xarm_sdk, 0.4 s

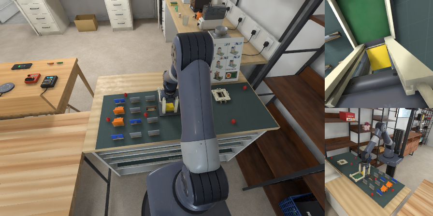R 532 -30 46, -2 0 -100, -12 -99 0, 53. Base. Camera 14 136 747, 58 -14 -80, -23 -97 0
arm.set_servo_cartesian([531.8, -30.1, 46.0, -180.0, 1.3, -6.6])
arm.set_gripper_position(409)
base.move(0.0, 0.0, 0.0)

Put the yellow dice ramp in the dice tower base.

arm.set_servo_cartesian([532.4, -30.7, 48.4, -180.0, 1.3, -6.6])
arm.set_gripper_position(332)
base.move(0.0, 0.2, 0.0)
